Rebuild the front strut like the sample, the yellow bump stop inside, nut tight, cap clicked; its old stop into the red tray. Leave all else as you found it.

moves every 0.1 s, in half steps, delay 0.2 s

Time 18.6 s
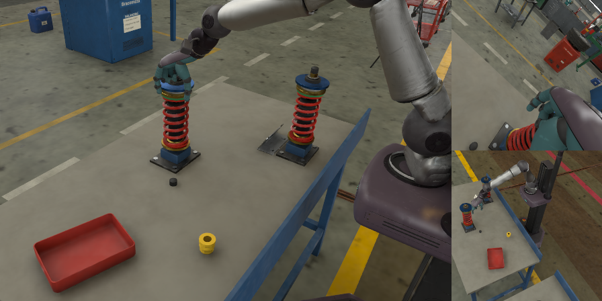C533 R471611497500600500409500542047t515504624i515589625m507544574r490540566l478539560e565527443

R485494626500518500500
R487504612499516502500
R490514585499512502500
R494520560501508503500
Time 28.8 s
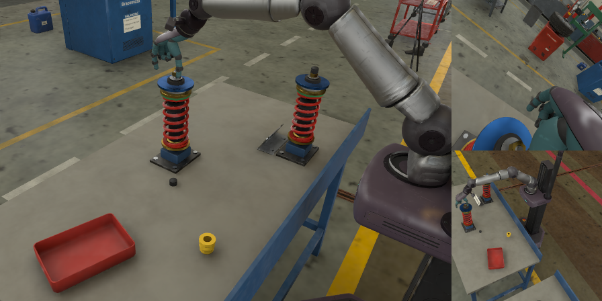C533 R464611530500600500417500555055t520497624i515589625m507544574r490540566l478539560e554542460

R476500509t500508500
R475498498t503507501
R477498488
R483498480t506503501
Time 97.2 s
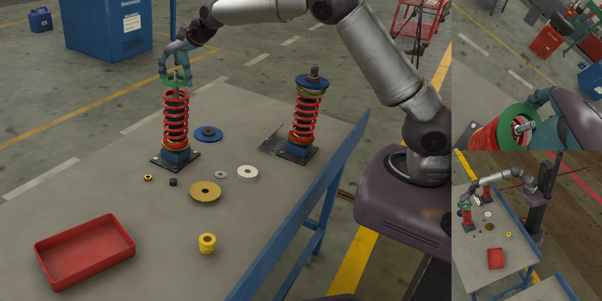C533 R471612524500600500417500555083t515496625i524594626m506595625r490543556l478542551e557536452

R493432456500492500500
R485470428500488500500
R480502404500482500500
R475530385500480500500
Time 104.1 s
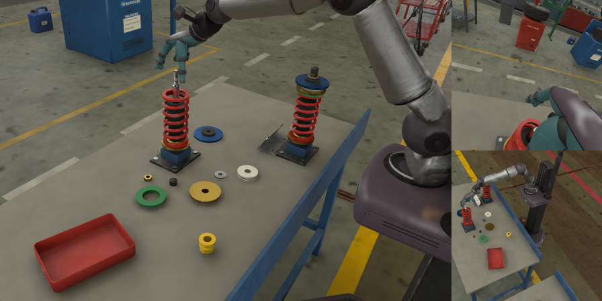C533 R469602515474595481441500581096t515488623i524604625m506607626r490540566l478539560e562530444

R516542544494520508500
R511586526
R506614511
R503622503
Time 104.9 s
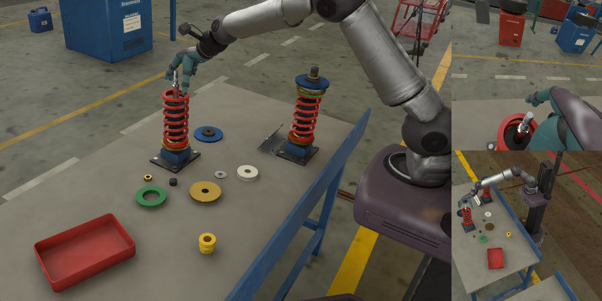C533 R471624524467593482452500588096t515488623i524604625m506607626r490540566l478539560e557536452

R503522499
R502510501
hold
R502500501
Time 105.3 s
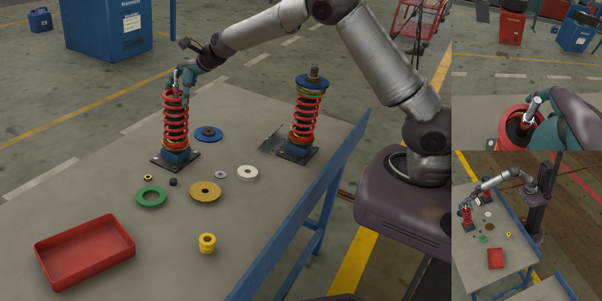C533 R471629524467593482452500588096t515488623i524604625m506607626r490540566l478539560e556538454

hold
Rt500512501i500489500m500488499
hold
Rt500514501i500489500m500488500
Rt500505501i500502499m500487500
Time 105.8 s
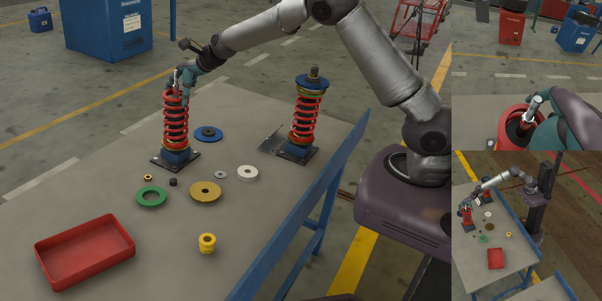C533 R471629524467593482452500588091t514492624i524597626m506600625r490540566l478539560e556538454

Rt501495499i500503500m500487500
Rt501505501i499490501m500493500r500500499l501500499
Rt501526503i499482501m500489499r500500497l501500497
Rt502542501i498476500m500483498
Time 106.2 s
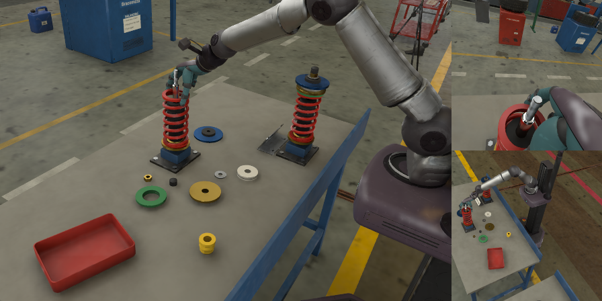C533 R471629525467593482452500588082t515496625i524596625m506590625r490540566l478539560e556538454

Rm500482497r500500497
Rt502538498i498478499m500479497r500500497l501501497
hold
Rr500500497
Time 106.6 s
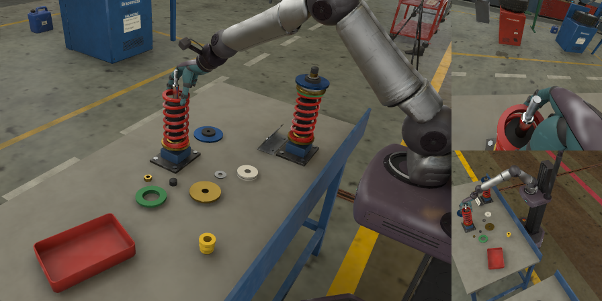C533 R472629524467593482452500588075t515500626i524591626m506590625r490540562l479539556e556538454

Rr500501497l500500498
hold
Rr500501497l500500498
R503498499
R503492499
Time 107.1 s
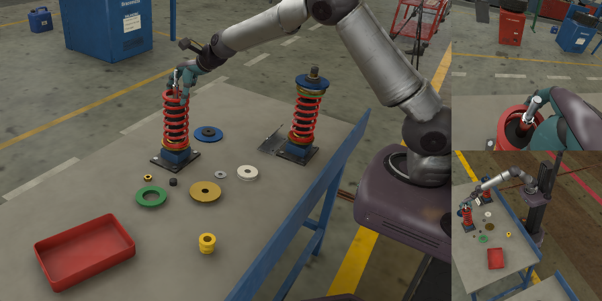C533 R471629524467593482452500588075t514500626i524591626m506590625r490541558l479540553e556538454

R503488499r500501499l500501499
R503484499
R502482501
Rt503537498r499501499l500501499
R504484502
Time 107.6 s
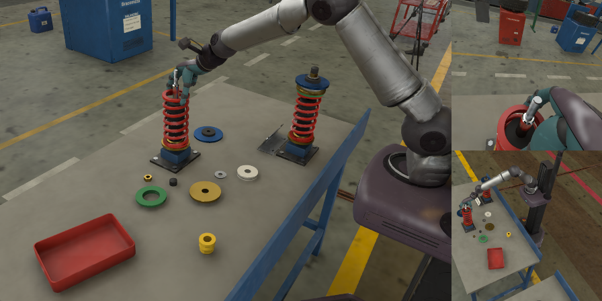C533 R471629524467593482452500588075t513501626i524591626m506590625r490542557l478541551e556538453

hold
Rt505537498r500501500
hold
hold
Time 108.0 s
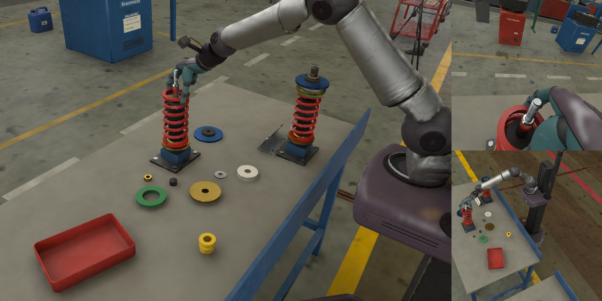C533 R471628524467593482452500588074t513500626i524590626m506589625r490542556l478542551e556537453

R504490502
R504488502500500500500
R503478503
R501468503
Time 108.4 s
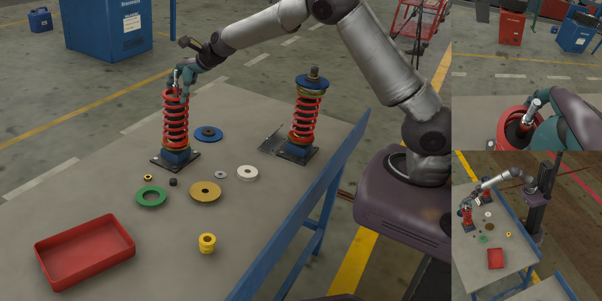C533 R471628524467593482452500588074t514500626i524590626m506589626r490543556l478542551e556537453

R503446503
R504430502
R504414502501500498500
R504402502t505538498m500481496e505486472
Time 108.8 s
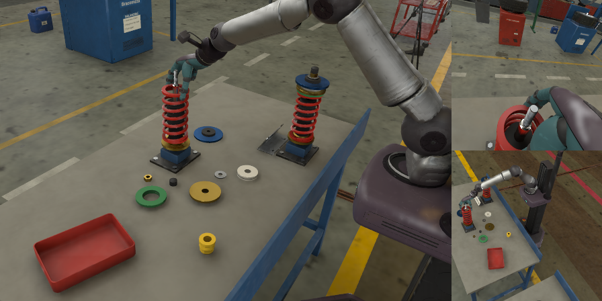C533 R471622525467593482452500588074t514500626i524590626m506589626r490543556l478542551e557536451

R504390502e507484473
R504380502
R504372502
R506370501
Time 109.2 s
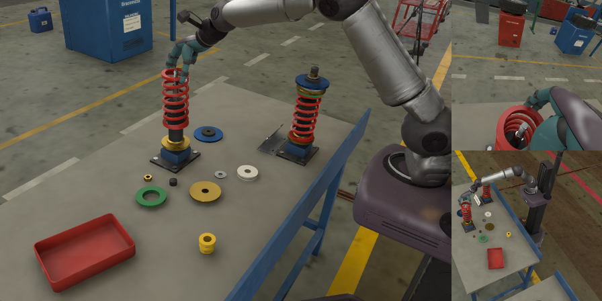C533 R471607525468593482452500588074t515500626i523590626m505588625r490543556l478542551e559533447

R506370502
R504370500
R504368500
R506370501t502538498m501482497
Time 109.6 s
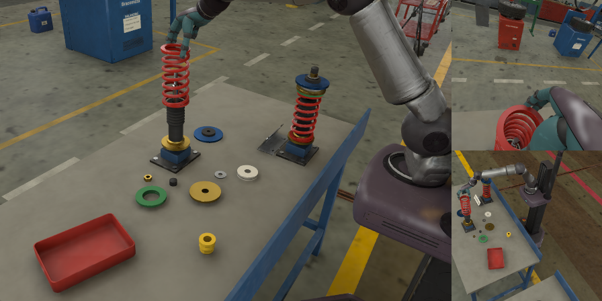C533 R471588525468593482452500588074t516500626i523590626m505588625r490543556l478542551e562530445

R514378504
R524392506499504502500
R542414509500506500500
R555438513500508500500e521482492
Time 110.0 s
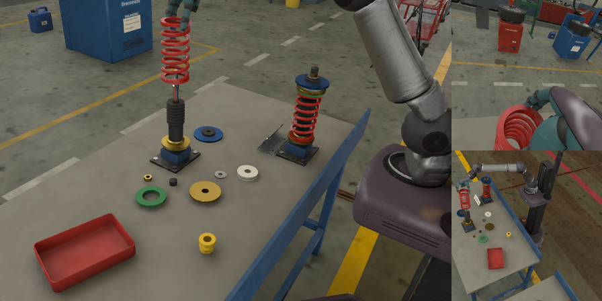C533 R472570525468593482452500588074t515500626i523590626m505588625r490543556l478542551e565528446

R574466516500510500500
R587490520499512502500
R605518525499514502500
R615540527500516500500
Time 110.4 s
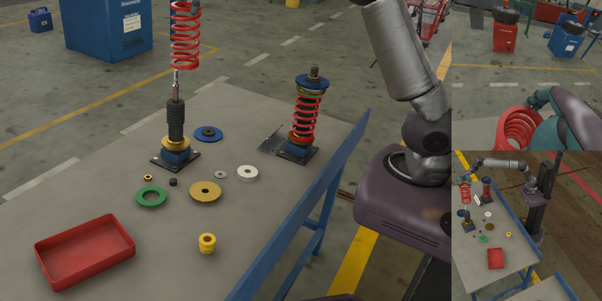C533 R481563527467593484457500590074t515500626i523590626m506589625r490543556l478542551e569524443

R616560528500516500500
R613572526500516500500
R599584523500514500500
R584594518500512500500
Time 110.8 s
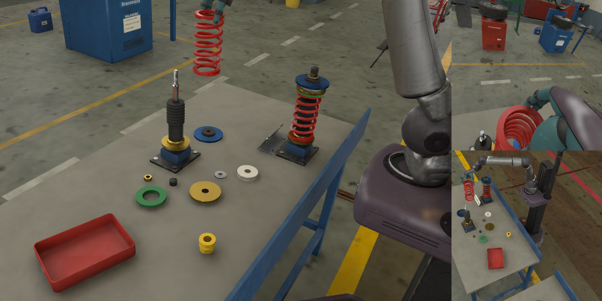C533 R498572532466593487465500594074t514500626i523590626m506589625r490543556l478542551e578518440

R564606512500510500500
R548614510
R533624505e479512524
R520632504e472520536
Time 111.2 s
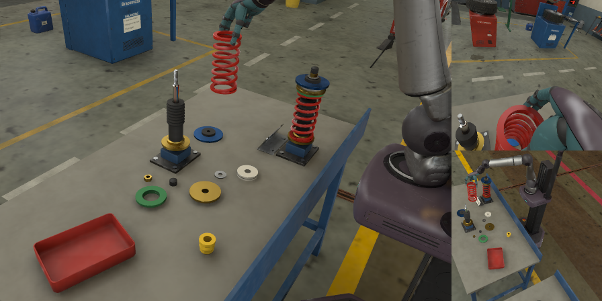C533 R509589535465593489470500595074t514500626i523590626m506589625r490543556l478542551e581517441

R512638503500502500500e467524547
R506640501e473526563
R506640501e482528577
R505638498e495530593
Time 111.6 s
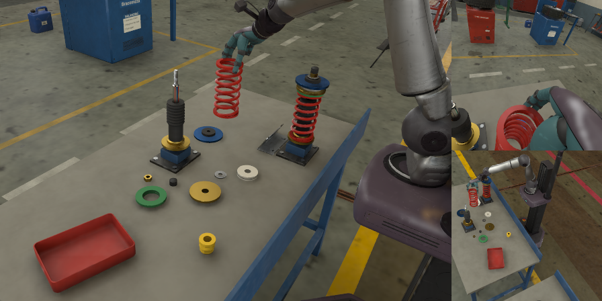C533 R511611535465593489471500596074t514500626i523590626m506589625r490543556l478542551e577520447

R505630498t503537498e510532609
R504618500
R507600499
R505580498e548540616
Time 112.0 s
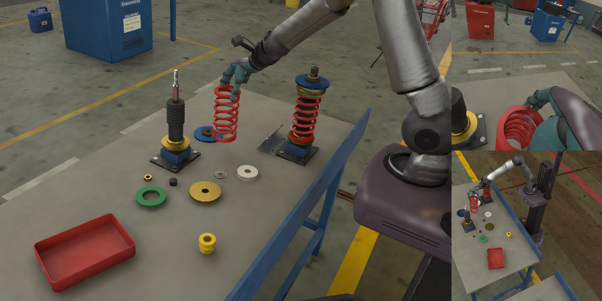C533 R511633535465593489471500596074t514500626i523590626m506589625r490543556l478542551e578525463

R503558497500500500500e537536587
R501538498e521532559
R501522498e513522536
R501514498t502528500i498484499m501486498e505514519
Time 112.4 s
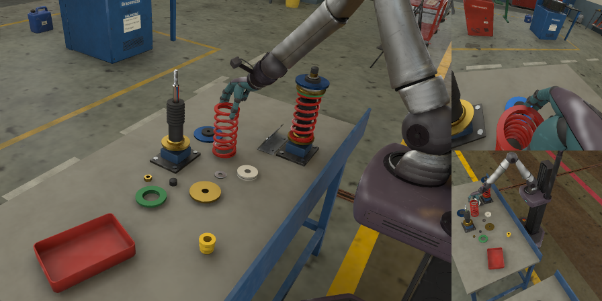C533 R512645535466593489472500596074t514500626i523590626m506589625r490543556l478542551e585530480

Rt501509501i499495500m500495500e501506507
Rt499499500i500501500m500501500
Rt499497500i500503500m500503500
Rt499496499i500505500m500505500
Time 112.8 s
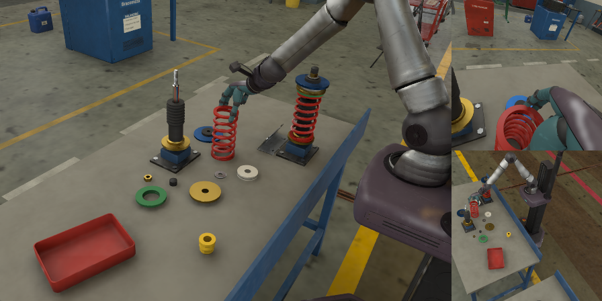C533 R511647535465593490471500596077t515498625i524591626m506589625r490543556l478542551e586532482

Rt500493498i500511499m500519499r500498503l500499504
Rt501493498i500510499m500518499r500497504l500499503
Ri500509499m500511500r500499505l501498506
Rt501497499m500501500r500499503l500500503
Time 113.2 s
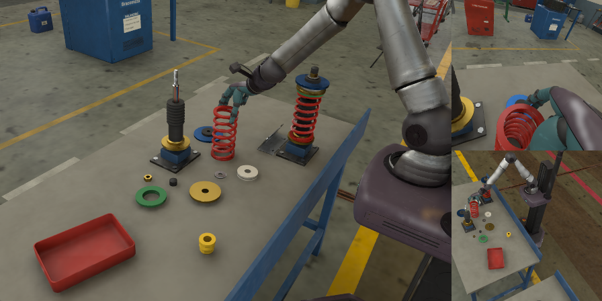C533 R511647535465593489471500596096t514491624i524602625m506606625r490541558l478541553e586532482

Rl500501503
Rt500499500r500500502l500500502
Rt500499500r500500502
Rr500500502
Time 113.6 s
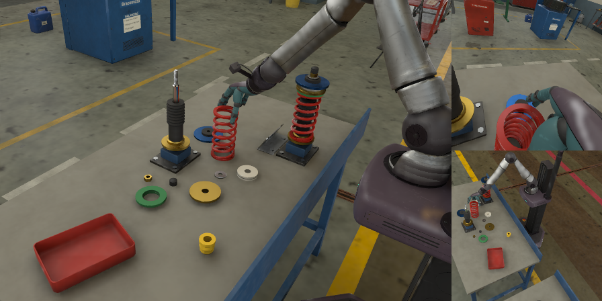C533 R512647535465593489471500596096t515488623i524606624m506607625r490540562l478541557e586532482

Rr500500502l501500501
Rr500500502l501500501
Rr500500502
Rl500499501
Rr500500501
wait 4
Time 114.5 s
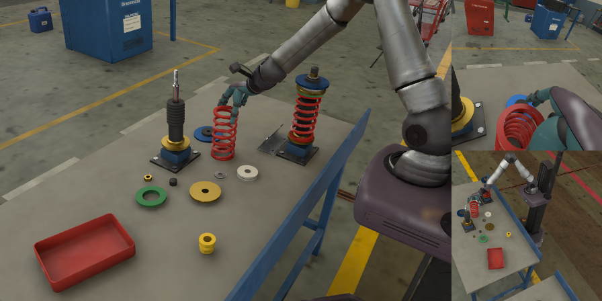C533 R511647535465593489471500596096t515488623i524606624m506607625r490540566l478539560e586532482

hold
R501500498
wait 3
R497492497
R489486495500498500500t500505501i500492501m500494500
R467476490500496500500t500511501i500485501m500488500
R442470484499490502500t500512501i500486500m500488500
R411462475499486502500t500511500i500496500m500488500e397504406
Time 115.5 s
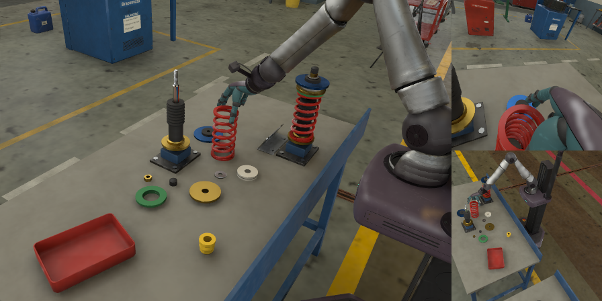C533 R510646535465593489471500596091t515493624i524597626m506601625r490540566l478539560e583531480

R387458469501482503500t500505500i500497500m501495500
R370456464502480501500m501500500
R364458462502480501500t500506500i500494500m500498500r500500499l501500499
R372466465500480500500t500501500i501500500m500499500r500500501l501500500
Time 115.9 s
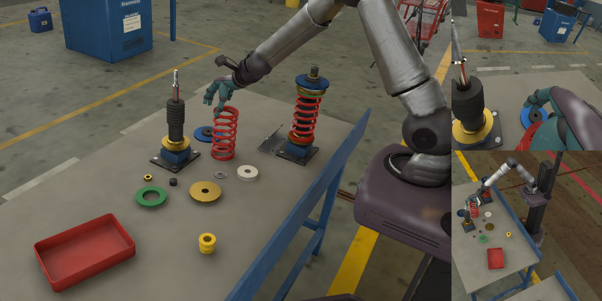C533 R494640531466593486463500593073t515503624i524590625m506591625r490540566l478539560e567533465

R390476468500484500500t500506500i500498500m500496500r500500499
R418488478500488500500t500499500i500502500m500499500r500500501
R444498485501492503500
R469502491
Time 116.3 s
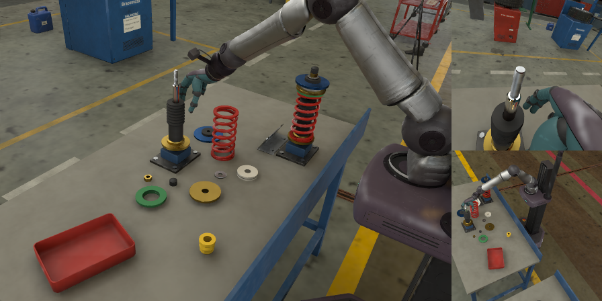C533 R475636526467593483454501589066t515507624i524588625m506589625r490540566l479539559e555540455

R486504496
R498504499t500499500
hold
hold
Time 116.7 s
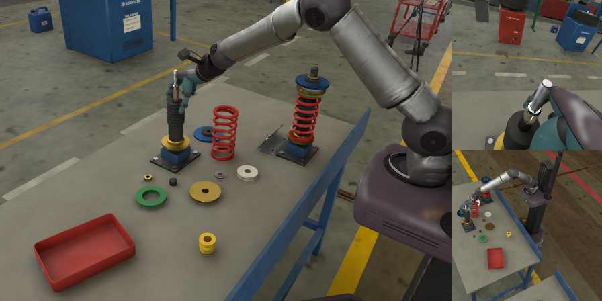C533 R471637524467593482452500588069t515505624i524589625m506589625r490540566l479539560e553542455

Rt500506500i500494500m500494500
Rt500512500i500488500m500488500
Rt500512500i500488500m500488500
Rt500511500i500489500m500489500
